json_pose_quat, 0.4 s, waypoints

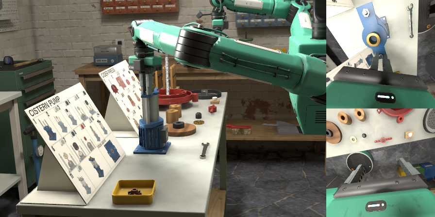R 431 -547 321, 0 0 -100, 0 -100 0, 110. L 641 74 230, 0 0 -100, -90 44 0, 12. Base. Camera 294 1576 521, 19 -96 -23, -98 -18 -4
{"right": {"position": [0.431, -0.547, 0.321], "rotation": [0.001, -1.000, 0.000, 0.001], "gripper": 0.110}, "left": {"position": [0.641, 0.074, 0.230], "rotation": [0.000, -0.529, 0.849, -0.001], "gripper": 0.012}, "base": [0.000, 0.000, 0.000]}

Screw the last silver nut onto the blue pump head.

{"right": {"position": [0.431, -0.546, 0.321], "rotation": [0.000, -1.000, 0.000, 0.001]}, "left": {"position": [0.642, 0.076, 0.230], "rotation": [0.003, -0.089, 0.996, 0.001], "gripper": 0.000}, "base": [0.000, 0.000, -0.001]}
